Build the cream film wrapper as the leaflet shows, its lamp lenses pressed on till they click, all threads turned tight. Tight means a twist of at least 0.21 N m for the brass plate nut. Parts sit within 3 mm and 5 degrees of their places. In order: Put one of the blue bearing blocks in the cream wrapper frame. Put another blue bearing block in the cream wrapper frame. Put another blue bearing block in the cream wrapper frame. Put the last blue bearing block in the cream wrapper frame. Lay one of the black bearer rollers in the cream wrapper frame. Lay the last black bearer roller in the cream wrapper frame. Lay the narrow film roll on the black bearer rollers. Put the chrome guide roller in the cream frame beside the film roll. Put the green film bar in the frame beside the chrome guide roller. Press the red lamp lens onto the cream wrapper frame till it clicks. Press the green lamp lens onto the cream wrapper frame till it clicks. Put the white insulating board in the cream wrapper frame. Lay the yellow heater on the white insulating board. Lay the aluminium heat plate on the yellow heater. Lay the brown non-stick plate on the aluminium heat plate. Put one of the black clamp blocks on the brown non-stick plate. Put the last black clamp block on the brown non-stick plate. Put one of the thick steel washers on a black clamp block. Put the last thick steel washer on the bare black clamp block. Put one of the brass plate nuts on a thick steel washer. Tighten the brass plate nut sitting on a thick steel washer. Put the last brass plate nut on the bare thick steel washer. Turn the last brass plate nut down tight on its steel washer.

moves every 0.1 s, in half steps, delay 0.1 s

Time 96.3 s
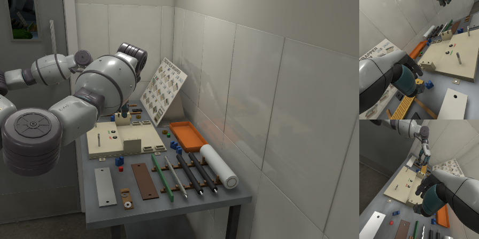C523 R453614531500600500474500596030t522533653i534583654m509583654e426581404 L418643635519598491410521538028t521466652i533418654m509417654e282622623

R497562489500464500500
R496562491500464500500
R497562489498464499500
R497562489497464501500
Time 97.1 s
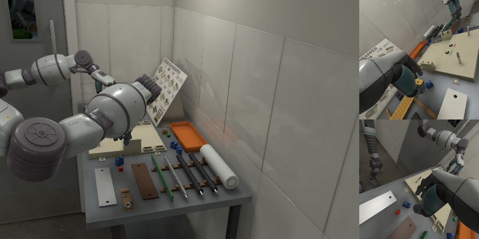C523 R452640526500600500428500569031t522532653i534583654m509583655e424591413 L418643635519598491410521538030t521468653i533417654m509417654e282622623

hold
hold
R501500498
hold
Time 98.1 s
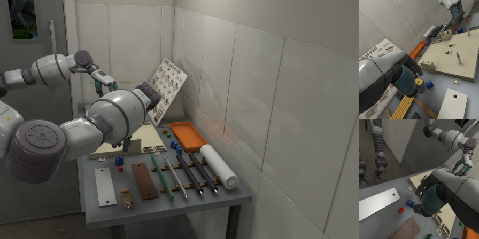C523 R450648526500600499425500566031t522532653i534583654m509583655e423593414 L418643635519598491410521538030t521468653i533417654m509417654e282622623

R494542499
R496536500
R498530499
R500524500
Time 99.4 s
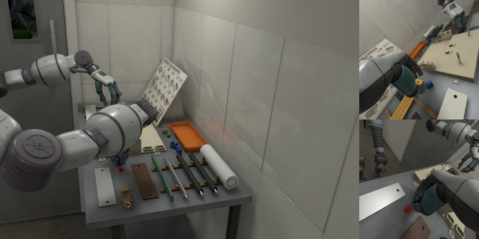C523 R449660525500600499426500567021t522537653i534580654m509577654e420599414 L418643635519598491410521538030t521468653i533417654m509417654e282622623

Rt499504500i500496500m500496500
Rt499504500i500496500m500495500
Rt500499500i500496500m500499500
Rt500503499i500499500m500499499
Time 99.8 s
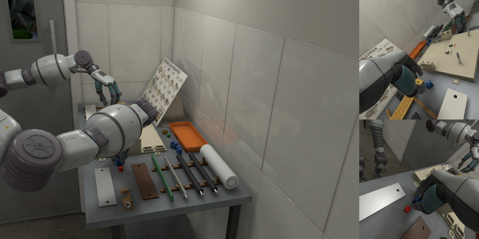C523 R449660525500600499426500567013t521540653i534575654m509573655e420599414 L418643635519598491410521538030t521468653i533417654m509417654e282622623

Rt501510497i499498499m500497498
Rt502517495i499496498m499493497
Rt502518495i499493498m499492497
Rt501516495
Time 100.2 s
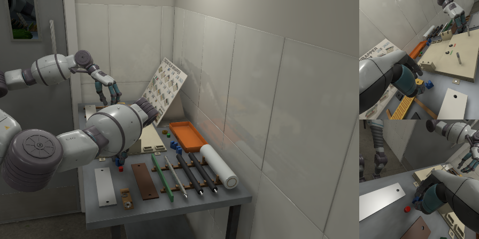C523 R449660525500600499426500567011t522542653i533575654m509572654e420599414 L418643635519598491410521538030t521468653i533417654m509417654e282622623

Ri499492497
Rm500491496
hold
R500494500
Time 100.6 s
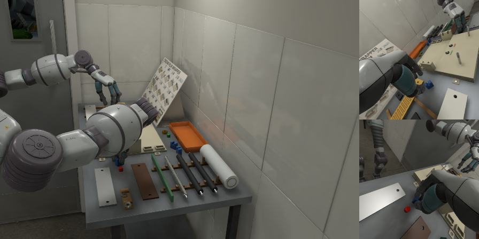C523 R449660525500600499426500567010t521543653i534574654m509572654e420599414 L418643635519598491410521538030t521468653i533417654m509417654e282622623

R500466500e510482494
R502434501e517468491
R505408503e519462495
R508404510500502500500e521464503
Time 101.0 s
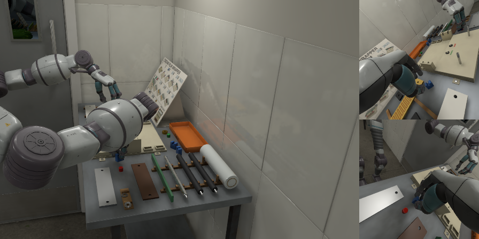C523 R449653525500600499426500567010t522543653i534574654m510572654e421595413 L418643635519598491410521538030t521468653i533417654m509417654e282622623

R523424527500512500500e520470517
R538454543499524502500
R549476554501532503500
R556490563502536501500
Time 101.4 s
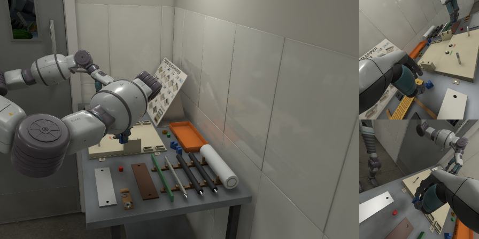C523 R454637531500600499432500573010t522543653i534574654m510572654e426589416 L418643635519598491410521538030t521468653i533417654m509417654e282622623

R558498567501538498500
R558502567501538498500
R554508559501538498500e506494541
R545518550501536498500
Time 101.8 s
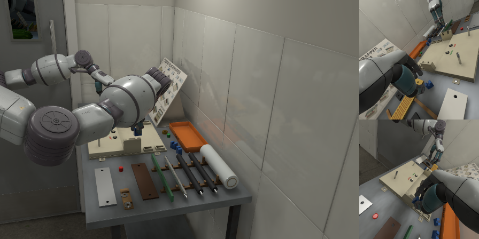C523 R466635545498600499455500589010t522543653i534574654m510572654e428588428 L418643635519598491410521538030t521468653i533417654m509417654e282622623

R536546537502522497500
R524576526 L500500500
R513578514
R504558505
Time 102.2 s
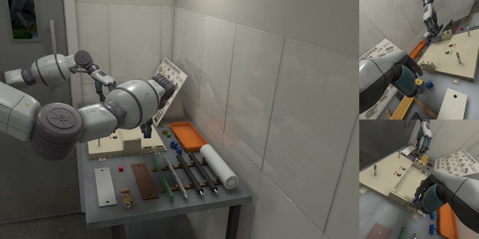C523 R474645553498600500470500595010t522543653i534574654m510572654e427590436 L418643635519598491410521538030t521468653i533417654m509417654e282622623

R498532499
R498510499
hold
hold
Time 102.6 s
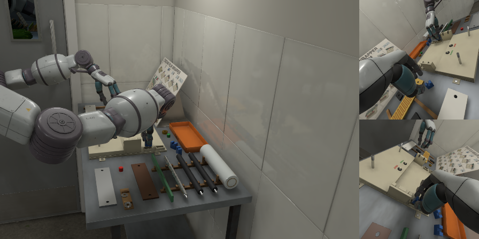C523 R475652554499600500470500595010t522543653i534574654m510572654e425594438 L418643635519598491410521538030t521468653i533417654m509417654e282622623

hold
hold
R498502499
R497504501499498502500
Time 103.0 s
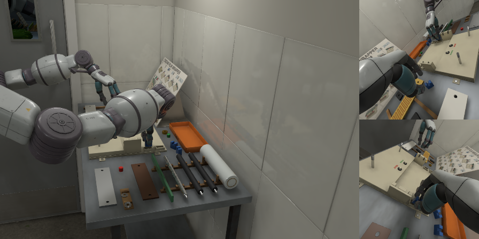C523 R475653554500600500470500595010t522543653i534574654m510572654e425594437 L418643635519598491410521538030t521468653i533417654m509417654e282622623

R497508501499496502500
R499508502
R499510502
R500510500
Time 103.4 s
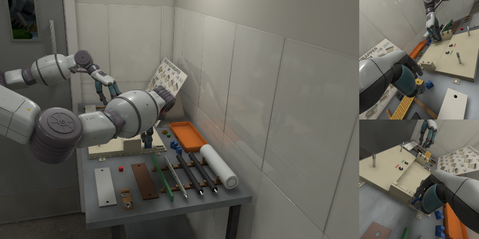C523 R474654554499600500469500595010t522543653i534574654m510572654e425594438 L418643635519598491410521538030t521468653i533417654m509417654e282622623

R500510500
R500508500
R500510500
R501514498t503515495i499494498
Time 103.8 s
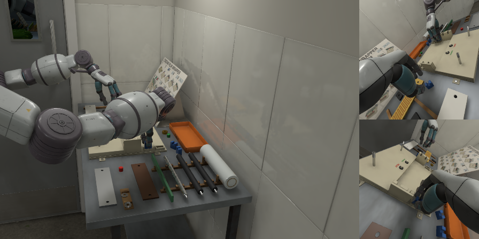C523 R474656554499600500468500595010t521543653i534574654m510572654e425595439 L418643635519598491410521538030t521468653i533417654m509417654e282622623

R501516498e501500498
R498516499
R501506498
hold
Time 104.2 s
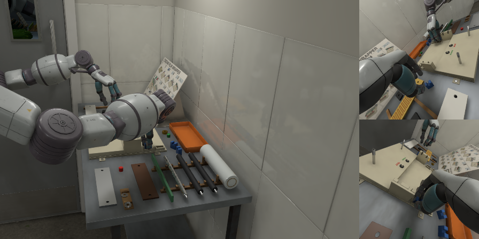C523 R474658554499600500468500595010t521543653i534574654m510572654e425595439 L418643635519598491410521538030t521468653i533417654m509417654e282622623

hold
Rm498490496
hold
Rt501508498i499497499m499495498 L505512496500496500500
Rt501500500i500499500m501500500 L511532490500492500500
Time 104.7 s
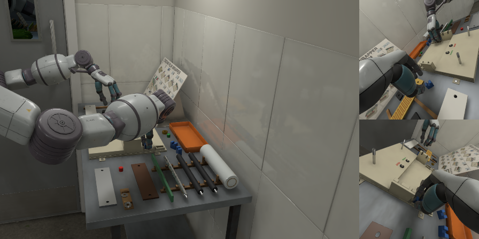C523 R474658554499600500468500595010t521543653i534574654m509572654e424595439 L418643635519598491410521538030t521468653i533417654m509417654e282622623

Rt500499500i500501500 L514548485500488500500
Rm501501500 L514548485501488498500
Rt500499500i500501500 L512544488501492498500
Ri500501500m500501500 L508536493
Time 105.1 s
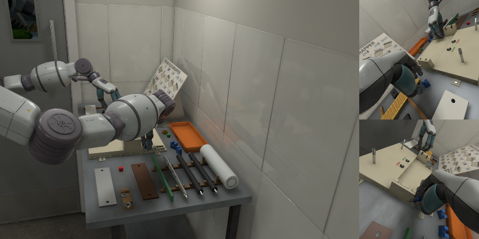C523 R474658554499600500468500595014t521541653i534575654m510574655e424595439 L421653632520598493407521530030t521468653i533417654m509417654e282626618

Rt501495500i500505500m500505500 L507532495500498500500
Rt501491500i500509500m499511499 L506528497
R500482500t500493500 L504520498t500496500i500502500m500502500
R500448500m499505500 Lt500495500i500504500m500504500
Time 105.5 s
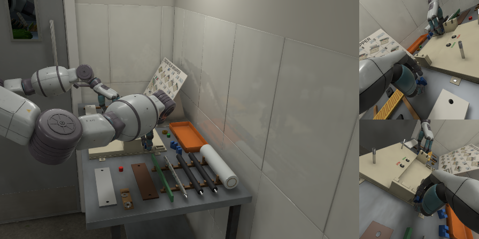C523 R474658554499600499469500595027t522535653i534582654m510582654e424595439 L423660631520598493407521529030t521468653i533417654m509417654e282629615

R498428492500502500500t500498501i500502501 L500500500t500495500
R491430476500506500500t500495501i500504501m500503501 Lt500496500i500504500m500504500
R491448464500516500500 Lt500496500i500504500m500504500
R493470468500528500500t500497500i500502500m500503500e500492437 Lt500496500i500504500m500504500
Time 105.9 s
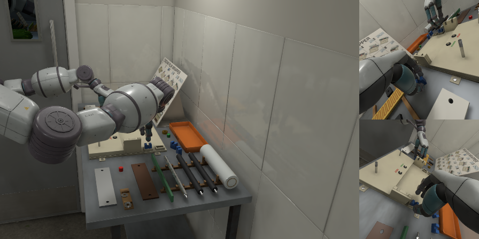C523 R473644551500600499472500596036t521530654i534587655m509586654e426591434 L423660631520598493407521529020t521462653i533422654m509422654e282629615

R492488470500536500500 Lt500496500i500504500m500504500
R490490469502538501500 Lt500496500i500504500m500504500
R491492464502538501500 Lt500499500i500499500m500499500
R491492460500538500500 Lt500493498i500502499m500502499
